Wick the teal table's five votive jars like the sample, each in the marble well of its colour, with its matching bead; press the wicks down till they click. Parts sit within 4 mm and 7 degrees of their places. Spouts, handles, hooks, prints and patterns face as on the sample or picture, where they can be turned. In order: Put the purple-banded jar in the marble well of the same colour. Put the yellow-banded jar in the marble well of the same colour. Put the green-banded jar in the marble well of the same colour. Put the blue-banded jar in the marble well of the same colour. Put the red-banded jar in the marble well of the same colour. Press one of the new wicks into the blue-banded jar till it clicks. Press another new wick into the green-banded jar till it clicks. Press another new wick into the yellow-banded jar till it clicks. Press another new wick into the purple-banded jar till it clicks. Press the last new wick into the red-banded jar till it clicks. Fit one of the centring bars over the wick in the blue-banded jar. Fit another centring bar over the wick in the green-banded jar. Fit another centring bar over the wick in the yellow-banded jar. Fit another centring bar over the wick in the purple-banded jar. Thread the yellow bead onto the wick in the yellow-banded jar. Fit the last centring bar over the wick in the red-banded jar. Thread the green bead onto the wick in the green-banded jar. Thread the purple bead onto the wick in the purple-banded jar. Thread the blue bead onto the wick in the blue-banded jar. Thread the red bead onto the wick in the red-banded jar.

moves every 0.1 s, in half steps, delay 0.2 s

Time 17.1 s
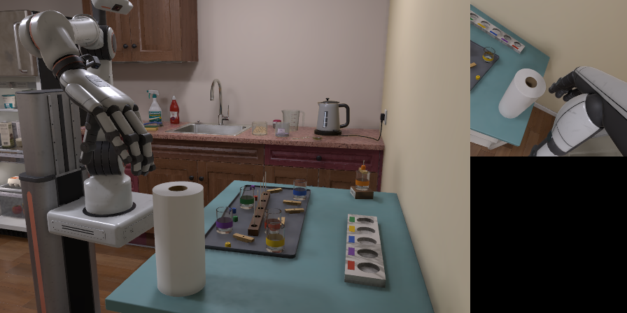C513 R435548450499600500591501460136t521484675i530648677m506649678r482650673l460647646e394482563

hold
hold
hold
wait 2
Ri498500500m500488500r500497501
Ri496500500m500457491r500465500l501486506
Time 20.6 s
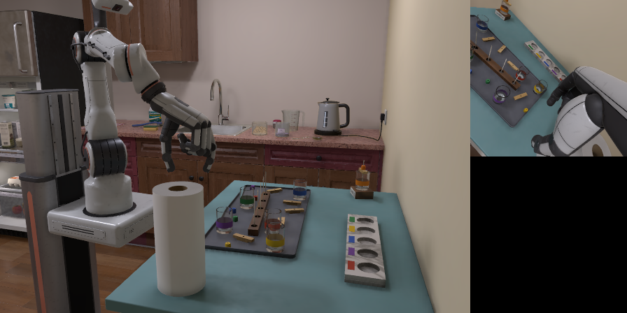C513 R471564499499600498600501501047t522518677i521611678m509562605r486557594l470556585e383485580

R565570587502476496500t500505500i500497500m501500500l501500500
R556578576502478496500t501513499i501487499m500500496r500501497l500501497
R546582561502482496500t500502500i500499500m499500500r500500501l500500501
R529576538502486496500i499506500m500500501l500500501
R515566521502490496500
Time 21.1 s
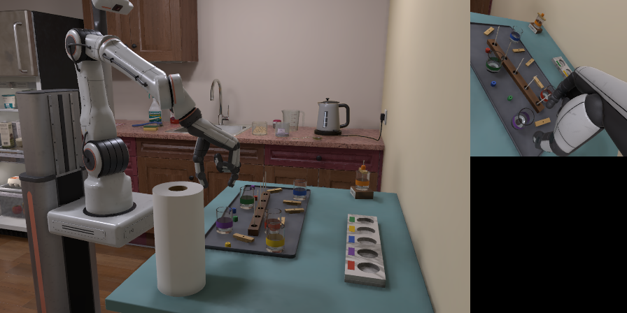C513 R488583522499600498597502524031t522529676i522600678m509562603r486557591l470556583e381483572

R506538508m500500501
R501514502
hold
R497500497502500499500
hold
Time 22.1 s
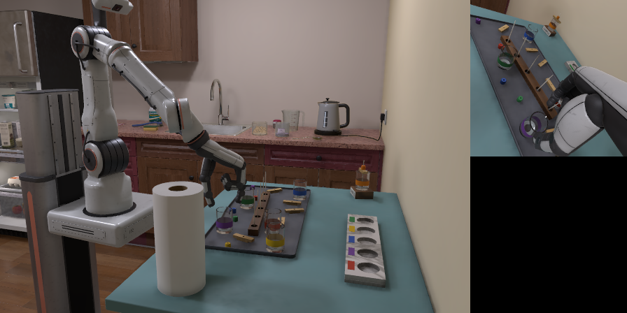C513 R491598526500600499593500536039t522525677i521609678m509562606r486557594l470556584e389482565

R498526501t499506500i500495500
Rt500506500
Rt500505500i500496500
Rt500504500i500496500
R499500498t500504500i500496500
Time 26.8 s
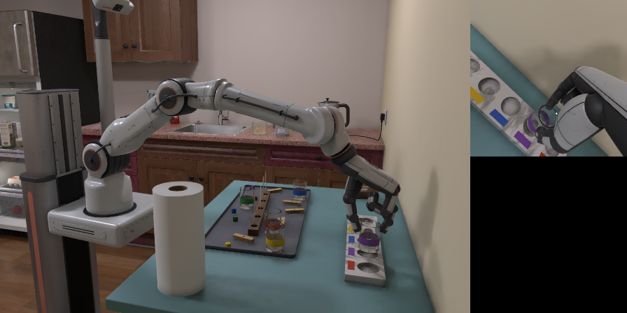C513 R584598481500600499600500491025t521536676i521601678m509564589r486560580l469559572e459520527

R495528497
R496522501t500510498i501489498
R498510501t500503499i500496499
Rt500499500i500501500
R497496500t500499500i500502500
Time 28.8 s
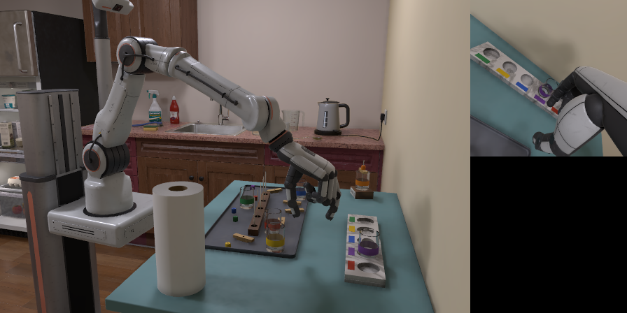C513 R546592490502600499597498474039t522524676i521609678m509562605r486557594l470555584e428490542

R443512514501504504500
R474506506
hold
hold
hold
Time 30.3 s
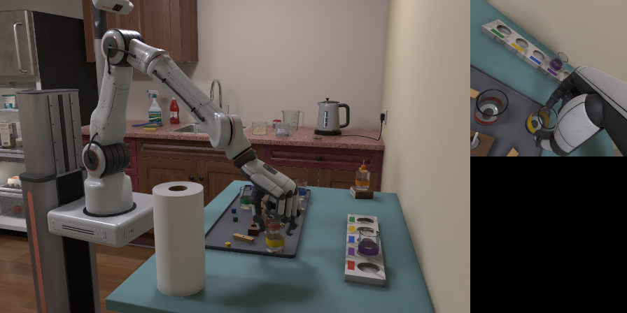C513 R526605495500600499595500467032t522529676i522604678m509562605r486557594l470555584e418486547

Rt500503500i500495500
Rt501498500i500499500
Rt501504499i501496499m500500499r500500499l500500499
Rt501510498i501490498m500500496r500500496l500500497
Rt501515497i501486497m500500495l501500496
R500494500t501514498m500500495r500500496l501501496
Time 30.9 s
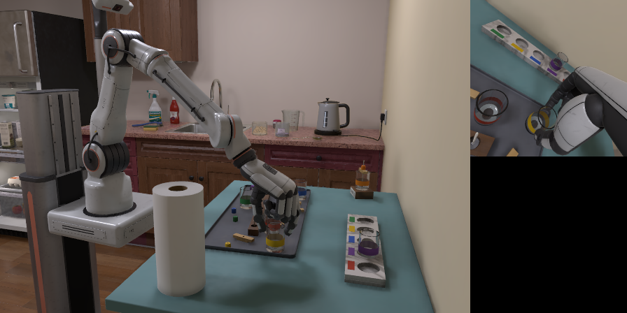C513 R526605495500600499595500467027t521532676i522600678m509562604r486557593l470555584e418486547

R508478504t501514498m500500495r500500496l501501496
R523462509i502487497m500500496r500500496l501501496
R556458521m500500496r500501496l500501497
R588466528m500500496r500501496l500501497
R609480534m500500496r499501496l500501497
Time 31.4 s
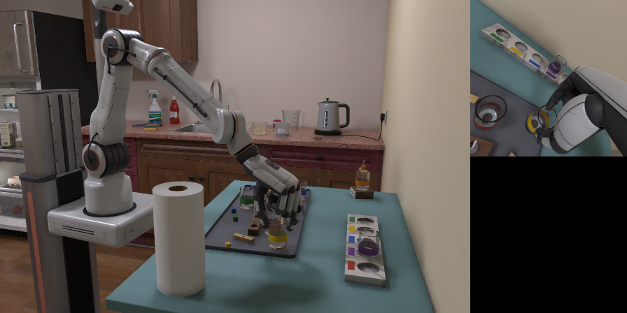C513 R530600496500600499595499467025t521533676i522599678m509562596r486557586l470556577e419486547

R617486537t501514497m500501496r499501496l500501497
R619490539
R616490539m500502498r500502498l500501499
R616490539
R615490537
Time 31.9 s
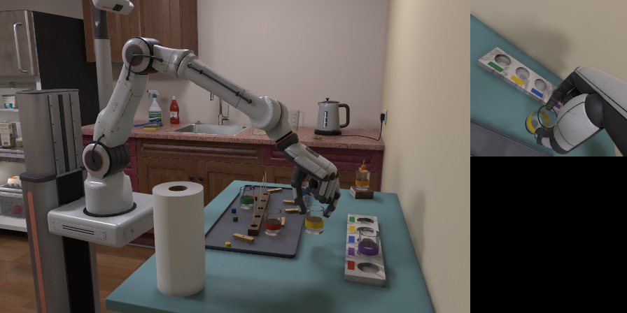C513 R557596505499600500595501468026t521533676i522599678m509563590r486558581l469558573e435493545

R615494537r499502499
R604502533
R576514525
R547524515
R519516505
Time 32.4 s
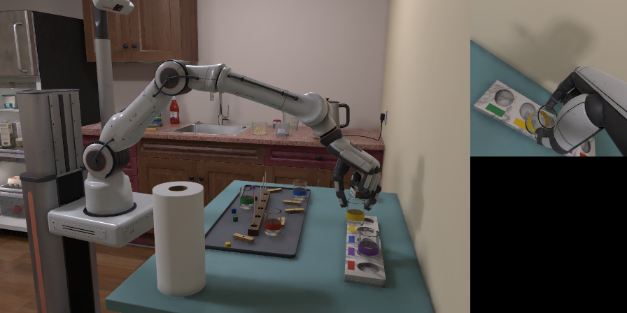C513 R588595515499600500595501468026t521534676i522599678m509564589r485561580l469559573e457510545

R506504500
hold
R496498498
R496498498
R497508497
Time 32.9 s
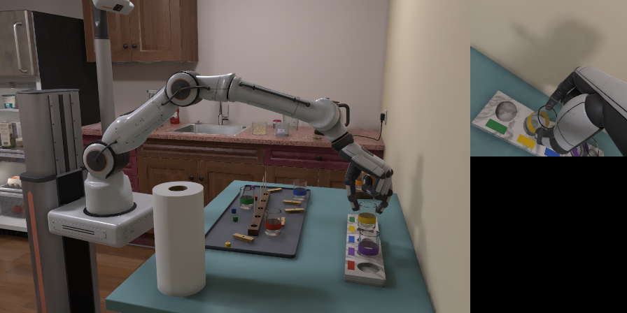C513 R595599517500600499595500468026t521534676i522599678m509564589r485561580l469559573e462515546

R499518498
R499524498
R497522500t501511498i501490498
Rt500504499i500497499
Rt500499500i500501500
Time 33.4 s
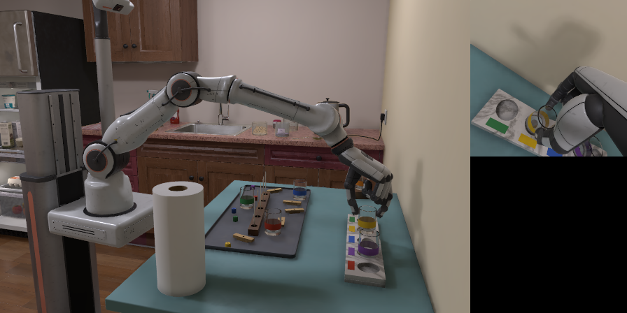C513 R595602517500600500595500468026t521534676i522599678m509564589r485561580l469559573e463516545

R497496500i500501500
R499496498t500498500i500501500
R499494498t500498500i500502500
R497490500t500494500i500505500m500499502r500499502l500499502
R497472500t500493500i500506500m500499508r500500505l501498505
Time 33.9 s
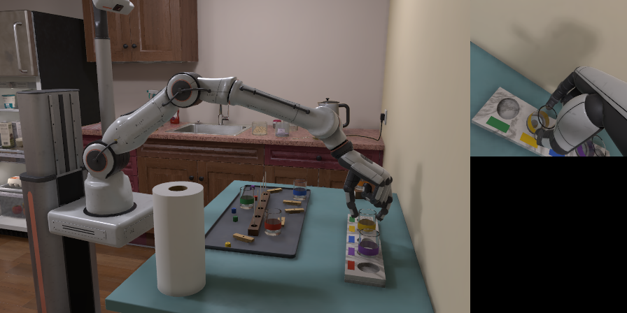C513 R595604517500600500595499468030t521532676i522601678m509564589r485561580l469559573e463516545

R491454502i500505500m500497510r500498505l500499504
R470442517m500499510r500497509l501498507
R444444539m500500507r500498507
R418456558m500501505r500499507l501499505
R403472568500498500500r500500503
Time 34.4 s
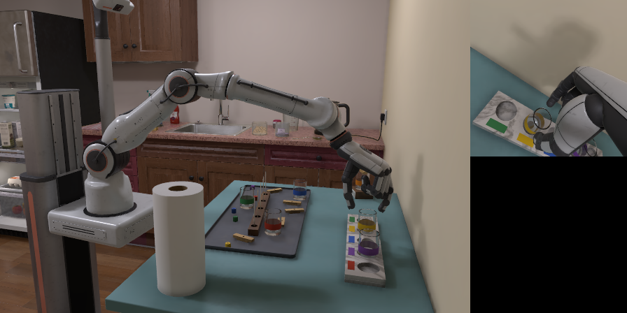C513 R593596518501600500595499468039t521524676i522608678m509561600r486558587l469557578e460512547

R396482575r500500502l501500502
R396486575r500500501
R394490576
R394490573501498504500
R393488574
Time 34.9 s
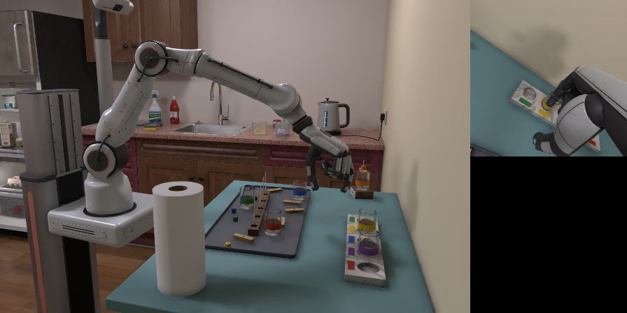C513 R569588537503600499595497468040t521524676i522608678m509562605r486557593l470556584e436492555

R397488573
R396490575
R394492576501498504500
R396496575
R397502573
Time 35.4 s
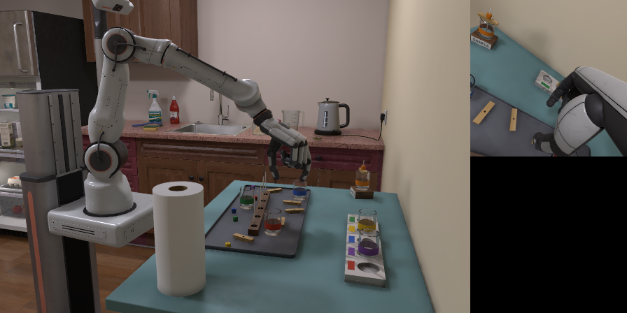C513 R541585557503600499595497469040t521524676i522608678m509562605r486557594l470556584e410483561

R403516568
R415530561
R441544542
R465548524
R486532509
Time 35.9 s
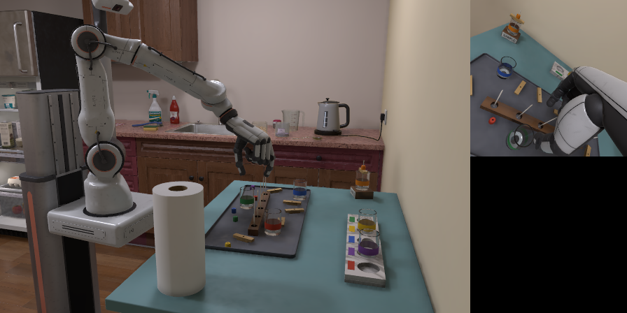C513 R514588576502600499595497470040t521524676i522608678m509562605r486557594l470556584e388482559

R497510503503498503500
hold
hold
R497522500
R497542500
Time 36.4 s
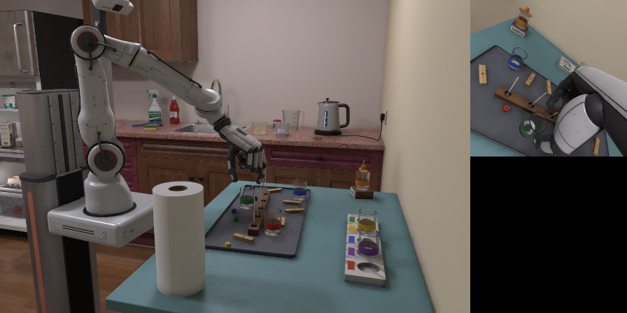C513 R510594579501600500596500471040t521524676i522608678m509562605r486557594l470556584e388482559

R497550500
R499542498t501503500i500498500
R499524498t501506500i500496500
hold
Rt500505500i500496500
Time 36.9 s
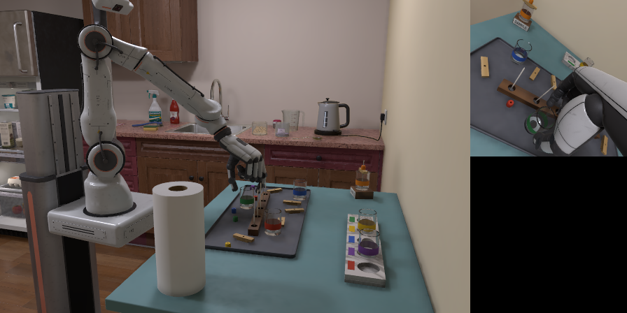C513 R510604580500600500596500471039t521525676i522608678m509562605r486557594l470556584e394482561

R497498500t500504500i500496500
hold
Rt500503500i500496500m500500501
Rt500503500
Rt500499500i500501500
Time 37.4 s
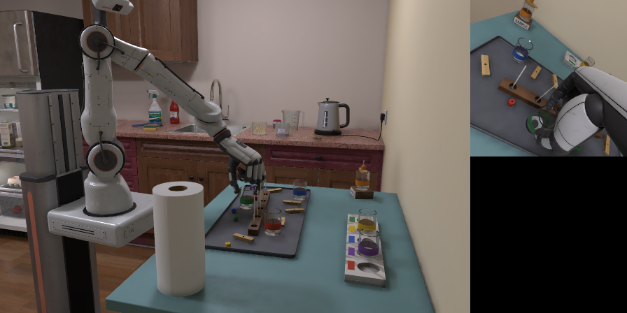C513 R510605580500600500596500471028t521532676i522602678m509562605r486557594l470556584e395482561

Rt500504499i500496499m500500499r500500499l500500499
Rt501510498i501490498m500499495r500500496l501500496
Rt501514497i501486497
R499494498m500500495r500500496l501501496
R500474497t501513498i501487498m500500495r500500496l501501496
R502448496r500501496
R506418492m500500496r500501496l500501497
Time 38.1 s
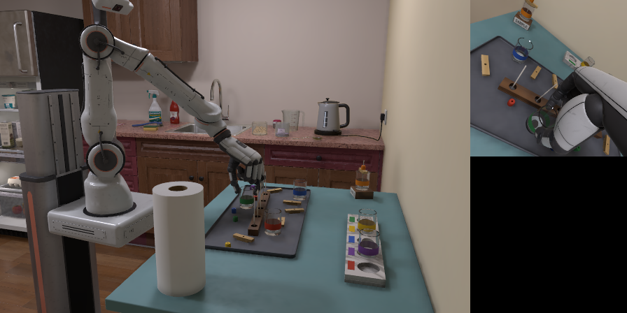C513 R510605580500600500596500471025t522534676i522600677m509561600r486557589l470556580e394482561

R513400484m500500496r500501496l500501497
R524402472
R536414462m500500496r500501496l500501497
R550432450
R559454440t500513497m500501497r499502498l500501498
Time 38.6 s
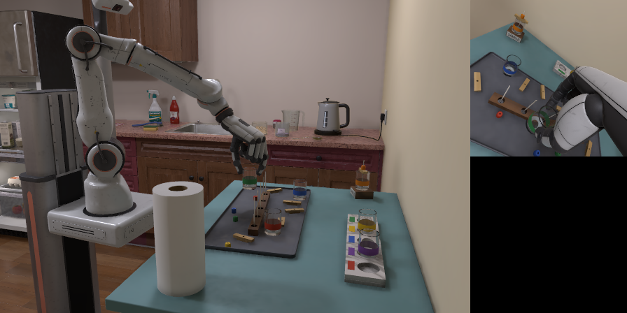C513 R513584576501600500596499471025t522534676i521600678m509561593r486558583l470558575e385482559

R570476428
R579492420m500502499r499502499
R591502416
R596506422
R604508431
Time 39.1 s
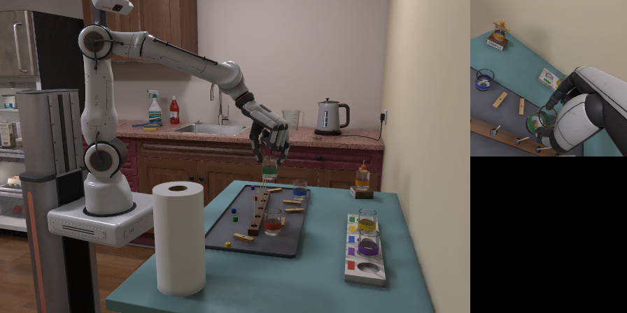C513 R531573559499600500596501471025t521535676i521600678m509563589r486560580l469559572e398482561

R612510440
R616510452
R618510461
R620510472
R620514481
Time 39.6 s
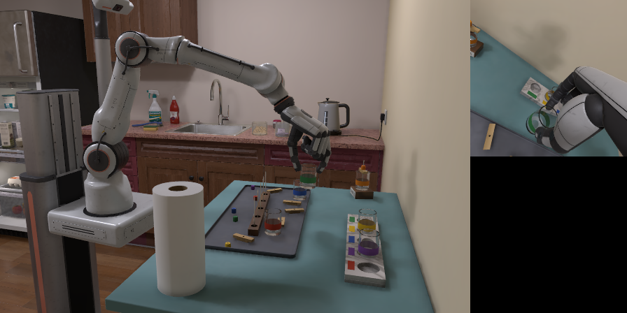C513 R560576542499600500596502471026t521535676i521600678m509564589r485561580l469559572e427488557

R616526486
R603540489
R584556492
R562570493
R534572497
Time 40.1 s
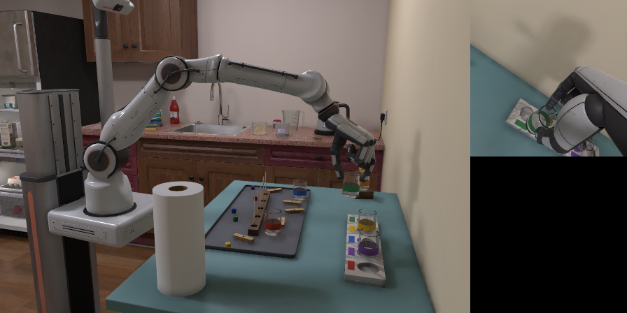C513 R591582536498600500596502471026t521535676i521600678m509564589r485561580l469559572e456507553

R517564499
R503536500
R498512501
hold
hold
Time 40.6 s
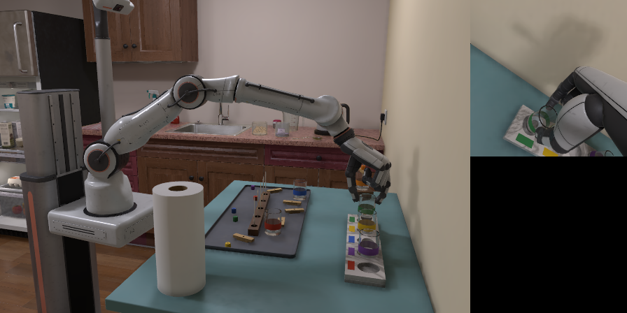C513 R601599535499600500596501471026t521535676i521600678m509564589r485561580l469559572e466518552

R497510500499500498500
R497520500
R497524500
R497522500t500509498i501489498
Rt500503499i501496499
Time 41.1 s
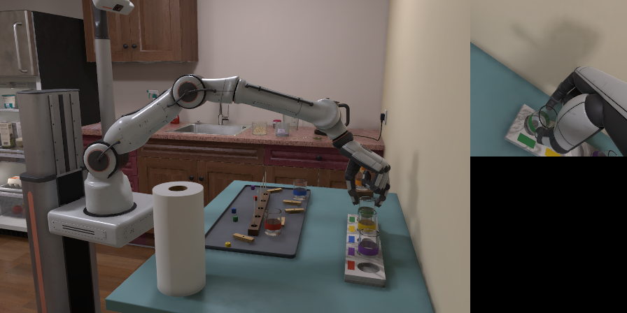C513 R601602536501600499596499471026t521535676i521600678m509564589r485561580l469559572e466518553

Rt500499500i500501500
R497498500i500502500
Rt500499500i500502500
R497496500t500498500i500502500
R497492500t500494500i500505500m500499502r500499502l500499502
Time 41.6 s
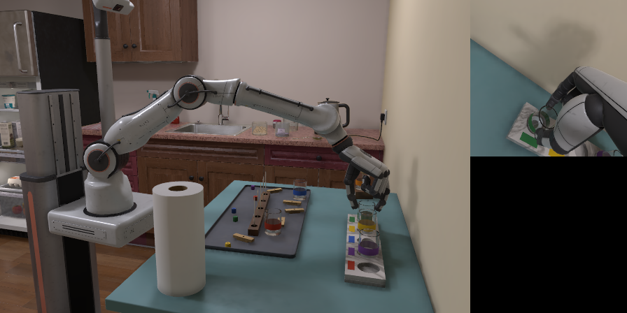C513 R601604536501600499596499471029t521533676i521602678m509564589r485561580l469559572e466518553

R497474500t500492500i500506500m500499508r500498506
R494456502m500497510r500499505l501498507
R484446521m500499510r500498509l501499505
R470450546m500500507l502497505
R454466573m500501505r500499506l501498504
